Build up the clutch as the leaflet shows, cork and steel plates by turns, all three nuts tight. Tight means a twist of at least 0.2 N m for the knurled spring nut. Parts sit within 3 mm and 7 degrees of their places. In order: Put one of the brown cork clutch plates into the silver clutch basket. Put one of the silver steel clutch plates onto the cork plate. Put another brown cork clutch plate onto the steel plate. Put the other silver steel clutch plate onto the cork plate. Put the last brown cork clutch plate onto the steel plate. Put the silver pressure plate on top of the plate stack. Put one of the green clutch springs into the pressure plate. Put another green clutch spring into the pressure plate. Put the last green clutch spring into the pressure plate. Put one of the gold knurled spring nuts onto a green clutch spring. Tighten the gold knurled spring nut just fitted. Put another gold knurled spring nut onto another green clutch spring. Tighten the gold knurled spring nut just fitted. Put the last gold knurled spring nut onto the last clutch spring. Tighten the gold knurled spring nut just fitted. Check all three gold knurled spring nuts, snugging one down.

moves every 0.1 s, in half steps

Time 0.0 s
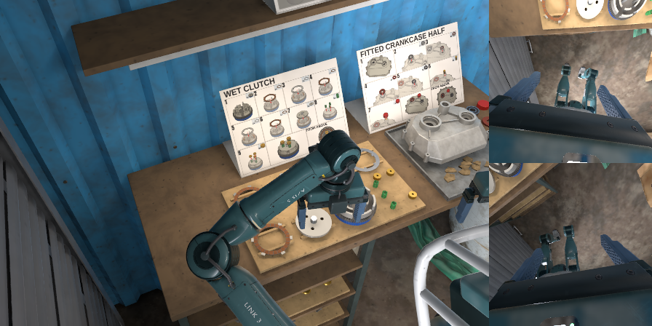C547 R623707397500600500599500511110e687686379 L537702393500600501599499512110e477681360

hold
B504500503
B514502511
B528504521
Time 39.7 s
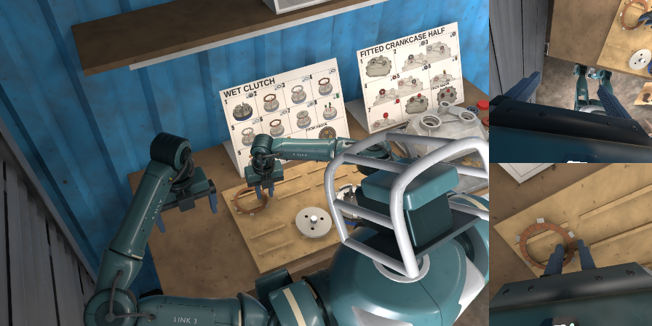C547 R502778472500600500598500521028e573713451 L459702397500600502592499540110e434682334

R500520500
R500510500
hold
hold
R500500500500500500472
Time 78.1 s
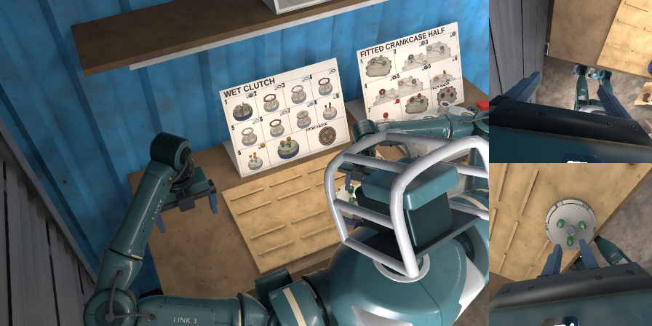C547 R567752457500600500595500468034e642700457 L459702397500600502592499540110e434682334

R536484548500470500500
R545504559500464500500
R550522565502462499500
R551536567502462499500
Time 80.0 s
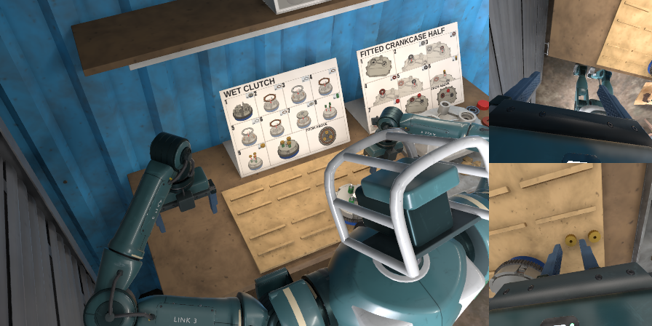C547 R593772491500600500592500539034e655708450 L459702397500600502592499540110e434682334

R502518499500498500500
R502526499
R500530500
R500526500
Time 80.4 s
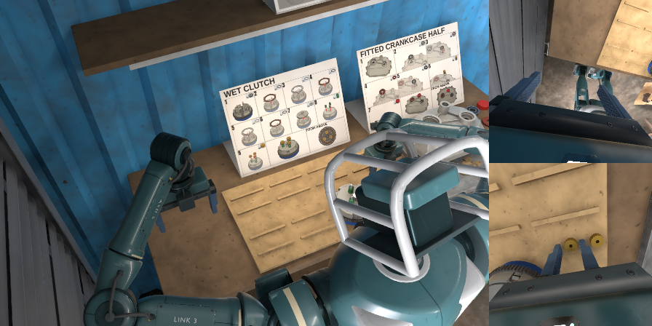C547 R593778491500600500592500540034e655710450 L459702397500600502592499540110e434682334

R500520500e497498502
R500510500
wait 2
R500500500
R500500500500500500466
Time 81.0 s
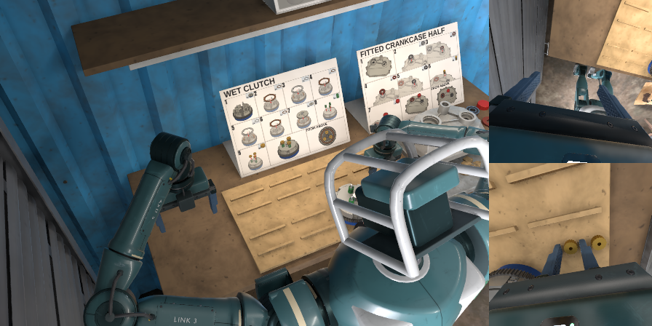C547 R593780491500600500592500540034e655710451 L459702397500600502592499540110e434682334

hold
hold
hold
hold
hold
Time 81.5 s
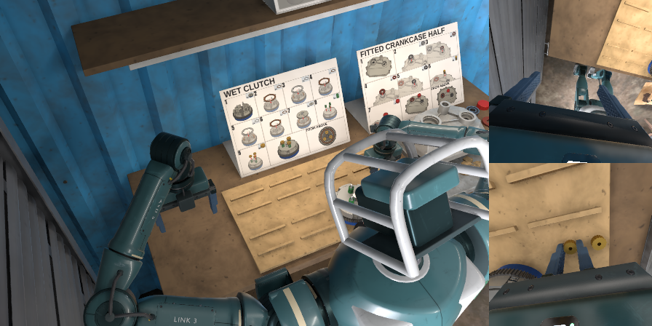C547 R593780491500600500592500540023e655710451 L459702397500600502592499540110e434682334

R494480495500492500500
R487460490500484500500
R476444478500474500500
R465440467499468498500
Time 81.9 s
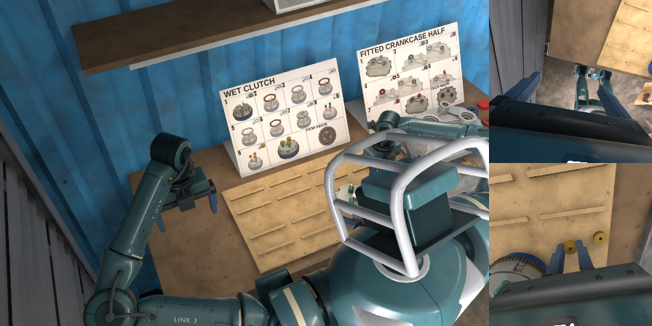C547 R591773488500600500587500550023e655708451 L459702397500600502592499540110e434682334

R455440461500466500500
R451442455500464500500
R449450453500464500500
R448454451497462500500
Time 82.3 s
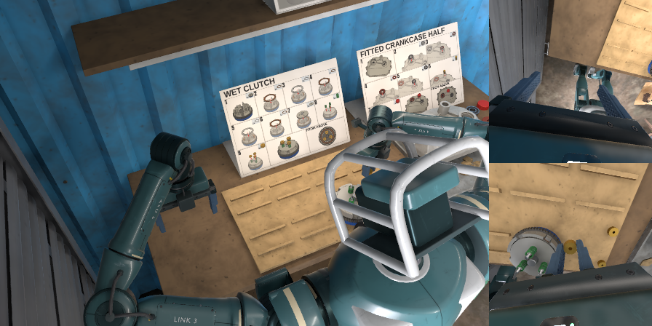C547 R582761480500600501573499569023e651704453 L459702397500600502592499540110e434682334

R449462453497462500500
R452470456500464500500
R457482460500466500500
R461494465500468500500e470492513
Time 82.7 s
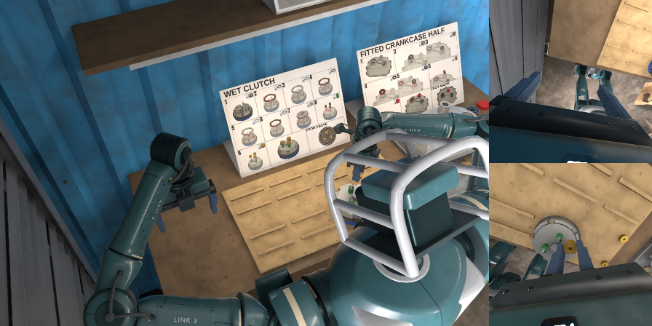C547 R570754469500600500548500588023e644701456 L459702397500600502592499540110e434682334

R475506477500474500500e479496509
R486514488498482501500e492500503
R494514495498490501500e494506502
R499506498e500502500
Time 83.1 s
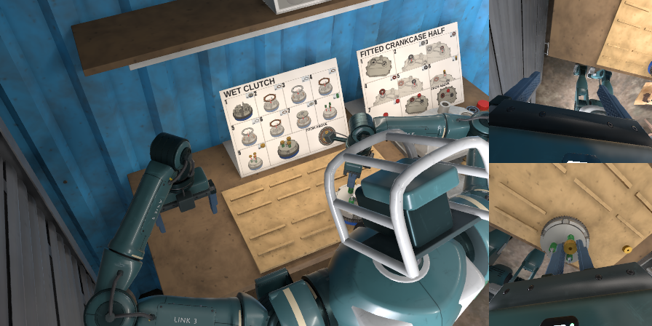C547 R566756466500600500535500594023e640701458 L459702397500600502592499540110e434682334

R500502500
hold
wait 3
R502500499
R503502500
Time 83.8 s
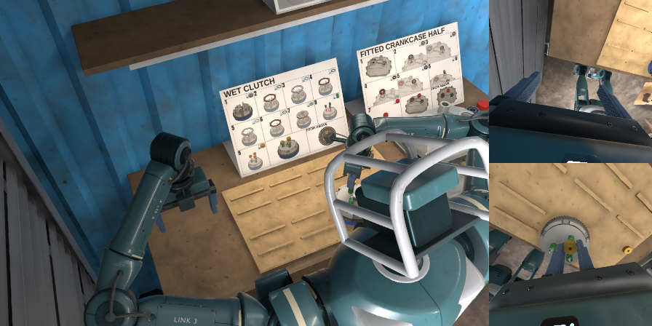C547 R566756466500600500535500594023e641701458 L459702397500600502592499540110e434682334

R503504500
R503506500
R502508499
R500510500
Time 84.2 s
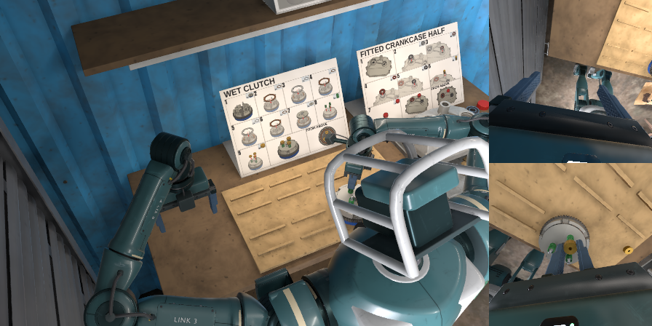C547 R567757466500600500535500594023e641702458 L459702397500600502592499540110e434682334

R498510501
R500510500
R500510500
R500510500
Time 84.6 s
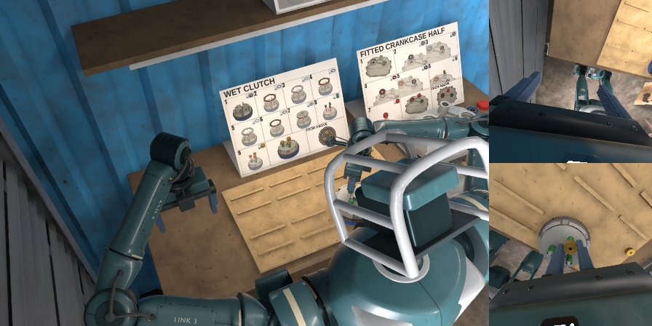C547 R567759466500600500535500594023e641703458 L459702397500600502592499540110e434682334

R500500500
hold
hold
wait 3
R502500499500546500500
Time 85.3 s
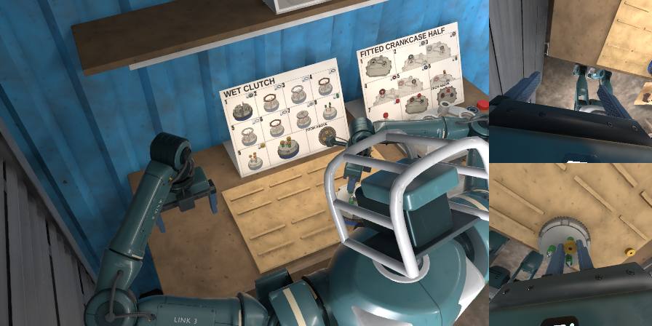C547 R567760466500600500535500594023e641703458 L459702397500600502592499540110e434682334

R502500499500590500500
R502500499500608500500
R502500499500610500500
R502500499500612500500e497490500
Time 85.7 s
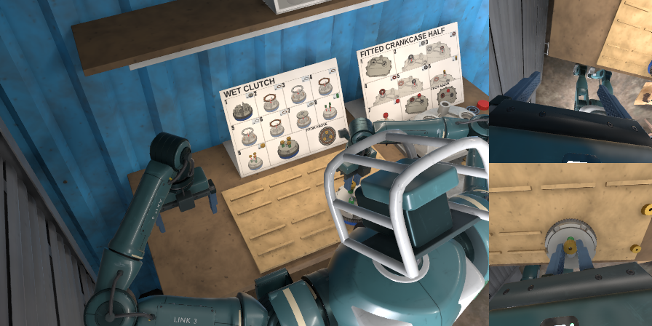C547 R567760466500600500589500546023e641703458 L459702397500600502592499540110e434682334

R502500499500610500500
R502500499500610500500
R502500499500610500500
R502500499500610500500
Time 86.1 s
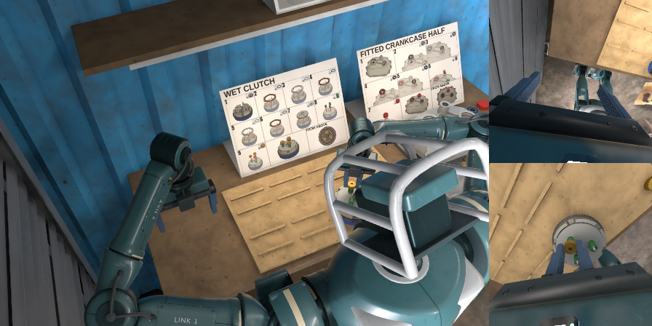C547 R567760466500600500594500466023e641702458 L459702397500600502592499540110e434683334

R502500499500610500500
R502498499502608499500
R502498499502610499500e500490500
R502498499500612500500
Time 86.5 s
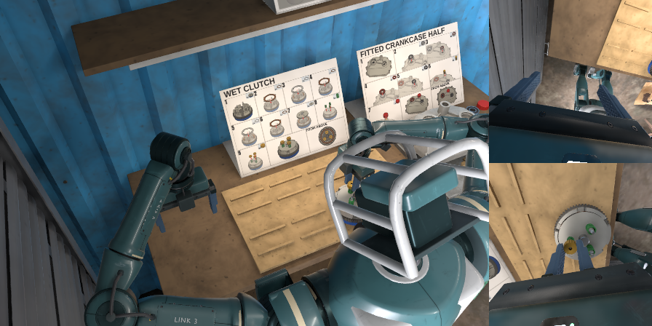C547 R567760466500600500540500408023e641702458 L459702397500600502592499540110e434682334

R502498499500612500500
R502498499501610502500
R502498499503610500500
R502498499502612499500e500494500
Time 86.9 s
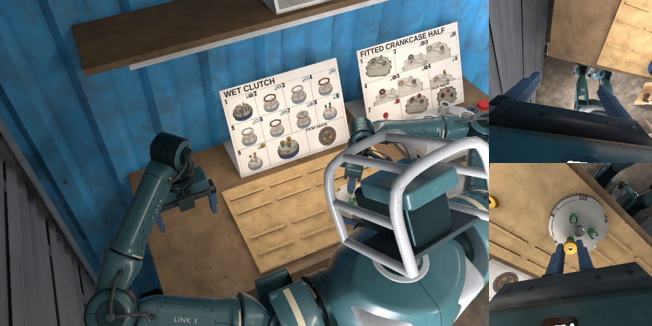C547 R567760466500600500460500408023e641702458 L459702397500600502592499540110e434682334

R502498499502610499500
R502498499502610499500
R503498498502610499500
R502498499502610499500e500494500
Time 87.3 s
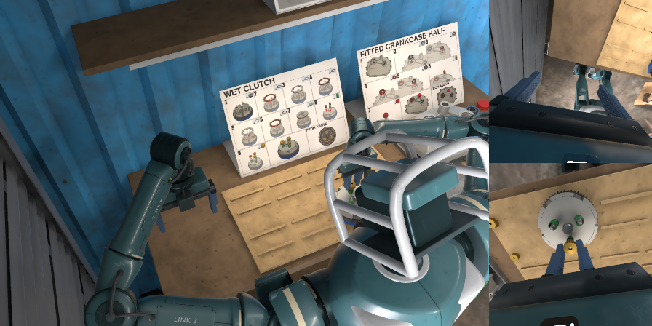C547 R567760466500600500406500467023e641702458 L459702397500600502592499540110e434682334

R502498499500612500500
R502498499500610500500
R502498499500608500500
R502498499500610500500e502490499
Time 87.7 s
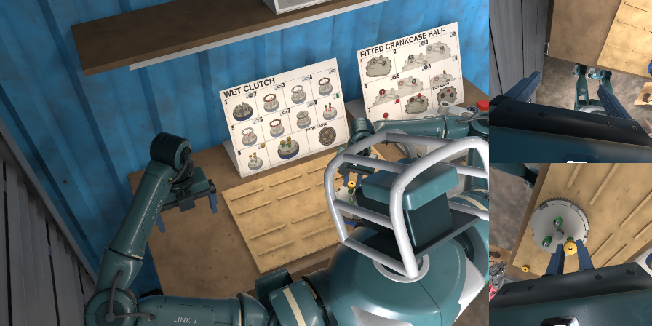C547 R567760466500600500412500547023e641701458 L459702397500600502592499540110e434682334

R502498499502610499500
R502498499502612499500
R502498499500602500500
R502498499500564500500
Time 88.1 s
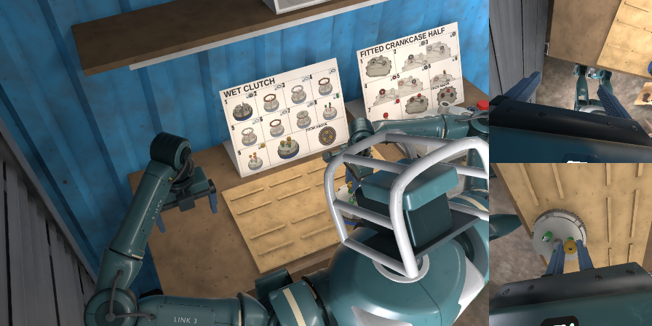C547 R567760466500600500463500593023e641700458 L459702397500600502592499540110e434682334

R502498499500524500500
hold
hold
R502498499500454500514
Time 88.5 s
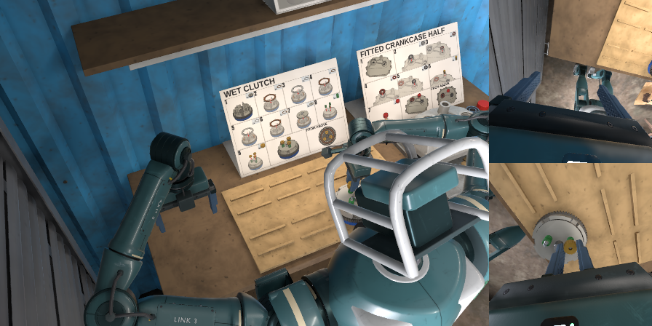C547 R567760466500600500482500598023e641700458 L459702397500600502592499540110e434682334

R502498499500406500508
R502498499500388500500e502496499
R500500500500386500500
R498500501500388500500
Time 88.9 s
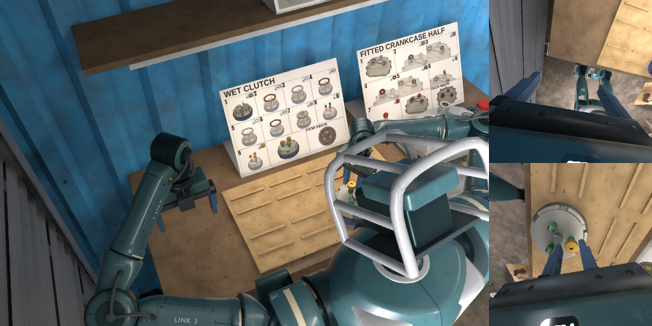C547 R567760466500600500420500559031e641700457 L459702397500600502592499540110e434682334

R500500500500390500500
R500500500500388500500
R500500500499388498500e500496500
R500500500499388498500
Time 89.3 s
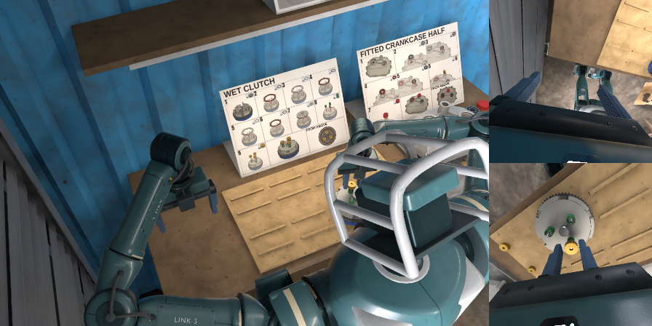C547 R567760466500600500402500481031e641701458 L459702397500600502592499540110e434683334

R498498501500390500500
R500500500500390500500
R500500500500388500500
R500500500499386498500
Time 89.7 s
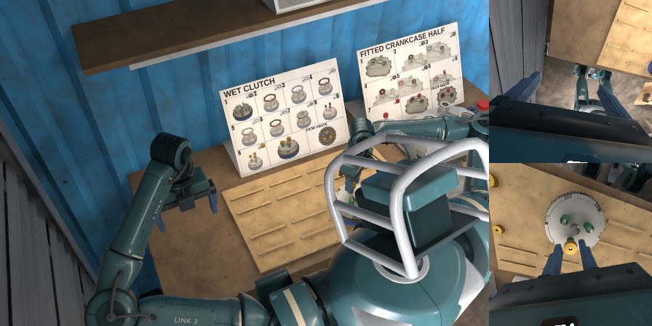C547 R567759466500600500448500415031e641702458 L459702397500600502592499540110e434683334

R500500500499388498500e498500501
R500500500498388501500
R500500500498388501500
R502502499500390500500e497498500
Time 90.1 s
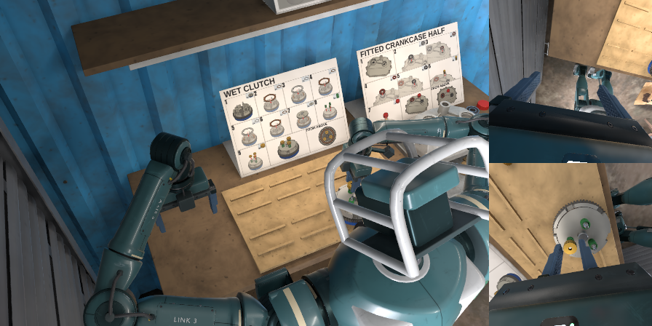C547 R567759466500600500529500404031e641702458 L459702397500600502592499540110e434682334

R500500500500390500500
R500500500499388498500
R500500500499388498500
R500500500500390500500
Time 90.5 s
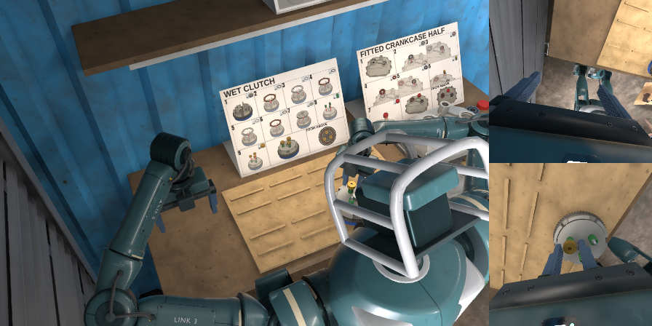C547 R567760466500600500590500457031e641703458 L459702397500600502592499540110e434682334

R500500500500390500500e500500500
R500500500500388500500
R500500500500388500500
R500500500499388498500
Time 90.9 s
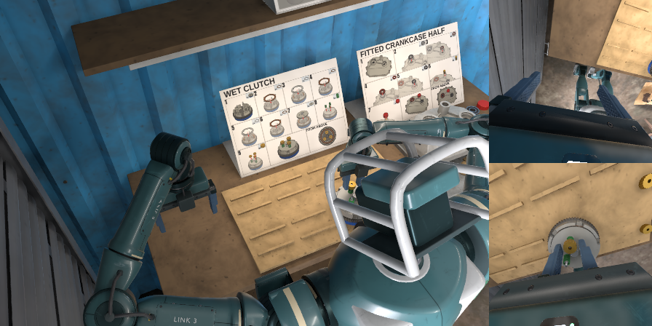C547 R567760466500600500593500537031e641703458 L459702397500600502592499540110e434682334

R500500500499388498500e500494500
R500500500500388500500
R500498500500396500500
R500500500500434500500
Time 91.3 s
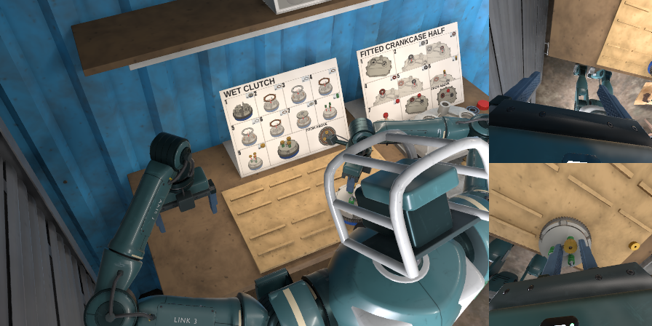C547 R567759466500600500545500589031e641703458 L459702397500600502592499540110e434682334

R500502500500476500500
R500500500
hold
R500500500500508500491
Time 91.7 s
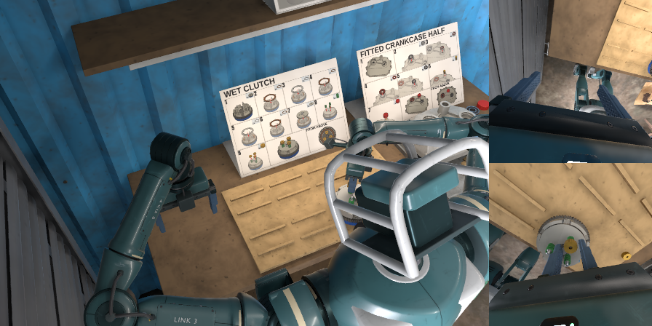C547 R567760466500600500527500596031e641703458 L459702397500600502592499540110e434682334

R500500500500546500500
R500500500500588500500
R500500500500608500491
R500500500500612500500e500494500
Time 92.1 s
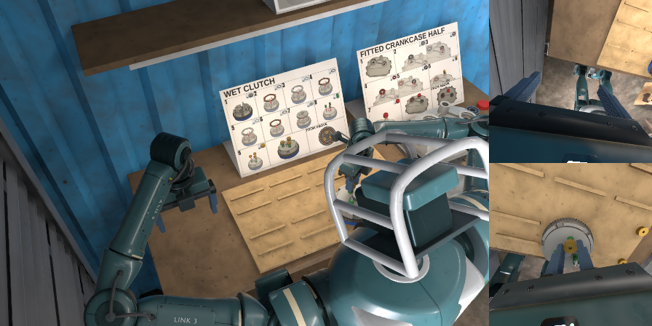C547 R567760466500600500572500569023e641703458 L459702397500600502592499540110e434682334

R500500500500614500500
R500500500500612500500
R501500502501612502500
R501500502501614502500e502494499
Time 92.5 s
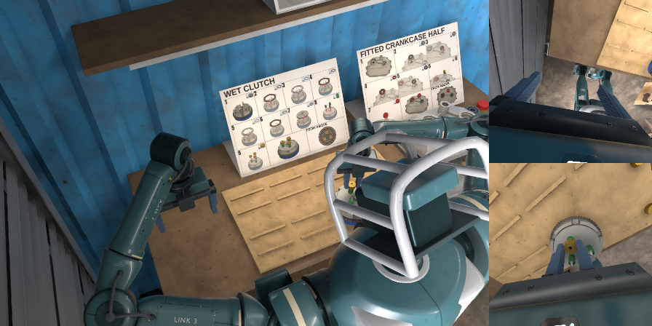C547 R567760466500600500600500503023e641703458 L459702397500600502592499540110e434682334

R501500502500612500500
R503500500500610500500
R503500500502612499500
R503500500502612499500
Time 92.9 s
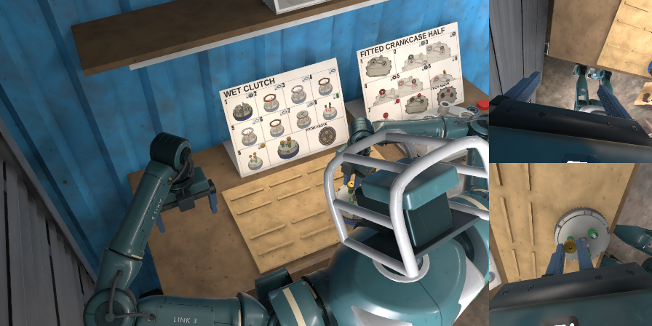C547 R566760466500600500562500421023e641702458 L459702397500600502592499540110e434682334

R503500500503612500500e502494499
R504500499503612500500
R504498499500612500500
R504498499500612500500
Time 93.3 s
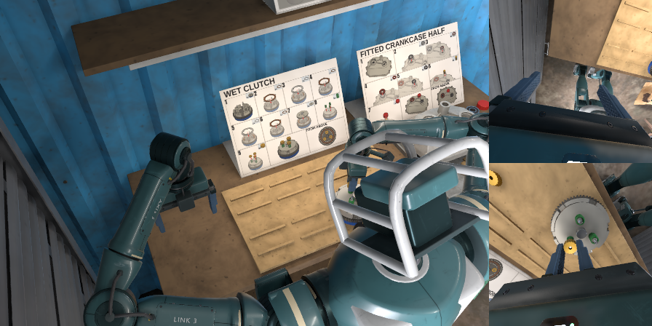C547 R566760466500600500483500401023e641702458 L459702397500600502592499540110e434682334

R504498499500612500500e502494499
R503498498500612500500
R503498498500610500500
R503498498500612500500
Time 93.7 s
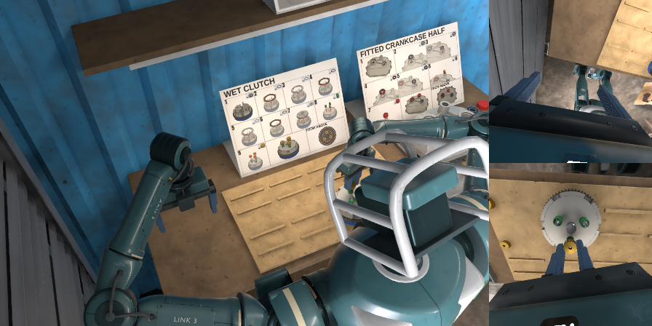C547 R566760466500600500422500438023e641702458 L459702397500600502592499540110e434682334

R503498498500612500500e502492499
R502498496500614500500
R502498496500612500500
R502498496500612500500
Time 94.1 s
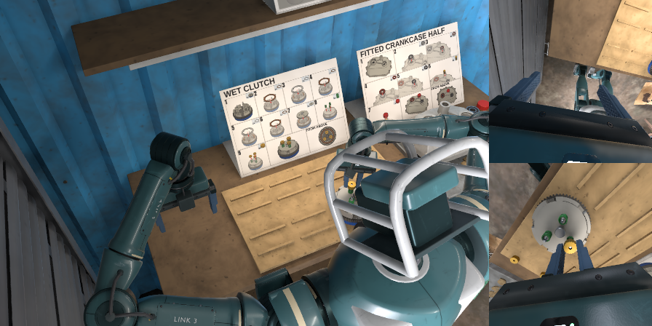C547 R567760466500600500404500526023e641701458 L459702397500600502592499540110e434682334

R502498496500612500500
R500498497500610500500e500496500
R500498497500612500500
R500498497500604500500
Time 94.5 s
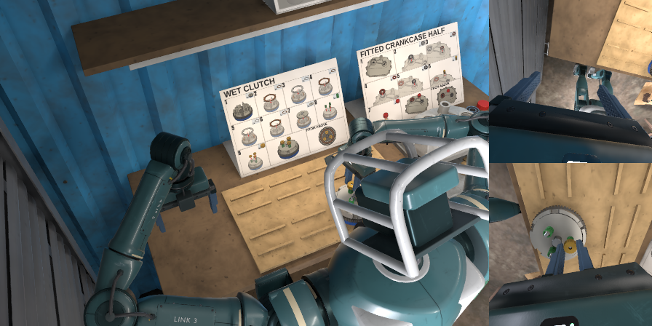C547 R567760466500600500455500589023e641701458 L459702397500600502592499540110e434682334

R500498497500566500500
hold
hold
hold
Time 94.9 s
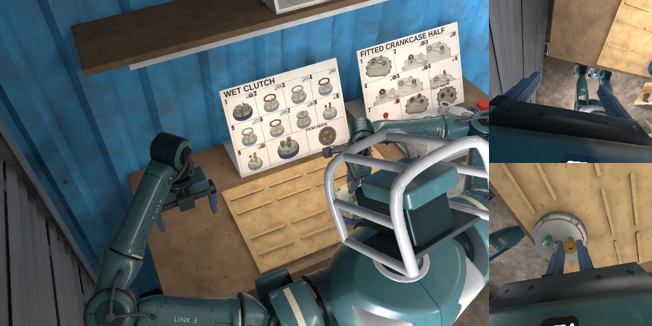C547 R567760466500600500482500598023e641701458 L459702397500600502592499540110e434682334

R499498498500454500514e500496500
R499498498500408500508
R499498498500388500500
R500500500500388500500e502496499
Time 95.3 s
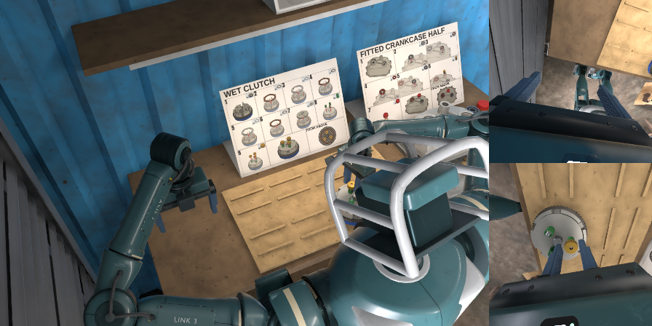C547 R567759466500600500435500576031e641701458 L459702397500600502592499540110e434682334

R501500502500386500500
R500500500500388500500
R502500499499388498500
R500500500499388498500
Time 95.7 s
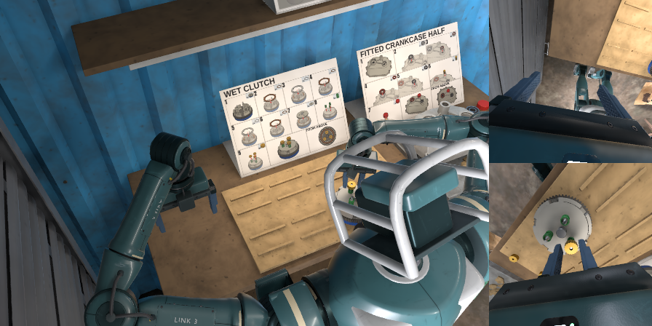C547 R567760466500600500401500513031e641701458 L459702397500600502592499540110e434683334

R498500501500388500500
R500500500500390500500e500498500
R502500499500388500500
R500500500500390500500
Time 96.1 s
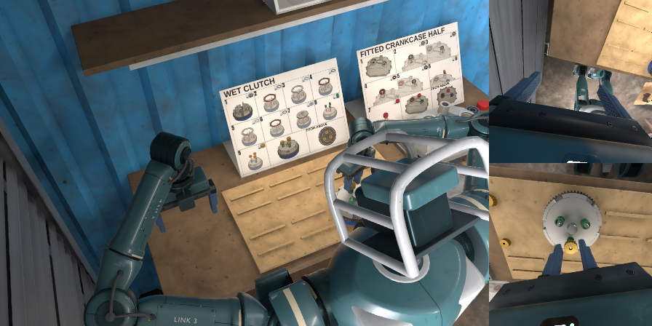C547 R567759466500600500424500435031e641701458 L459702397500600502592499540110e434682334

R500502500499390498500
R500500500499388498500
R500500500498386501500e502496499
R500500500498388501500
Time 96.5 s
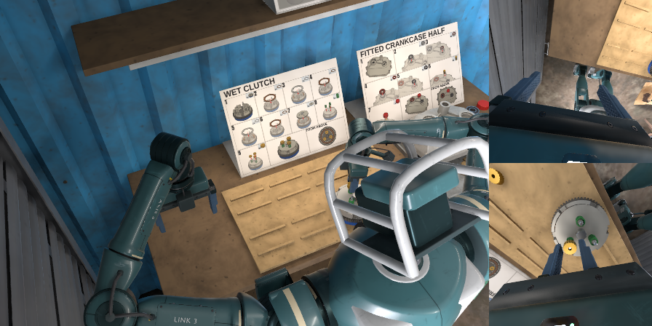C547 R567760466500600500508500400031e641702458 L459702397500600502592499540110e434682334

R500498500500388500500
R500500500500388500500
R500500500500390500500
R500500500499388498500
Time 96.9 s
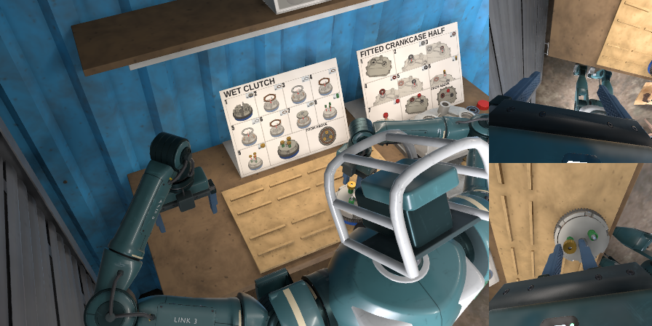C547 R567759466500600500579500438031e641703458 L459702397500600502592499540110e434682334

R500500500499388498500e500494500
R500500500500388500500
R500500500500390500500
R500500500499388498500
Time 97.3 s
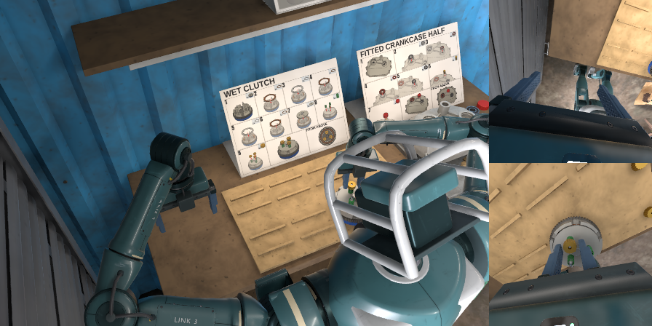C547 R567760466500600500599500517031e641702458 L459702397500600502592499540110e434683334

R500500500499388498500
R500500500500386500500
R500500500500388500500e500498500
R500500500500396500500
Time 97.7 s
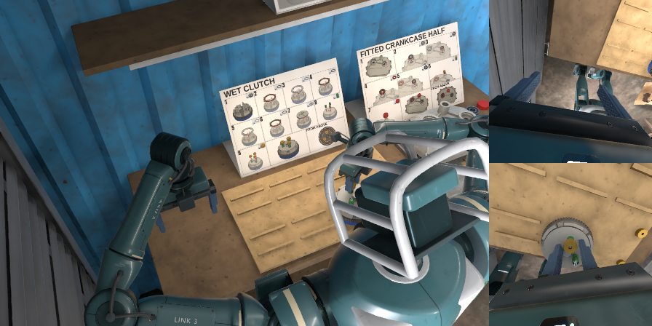C547 R567760466500600500554500584031e641703458 L459702397500600502592499540110e434682334

R498500501500434500500
hold
R500500500500496500500
hold
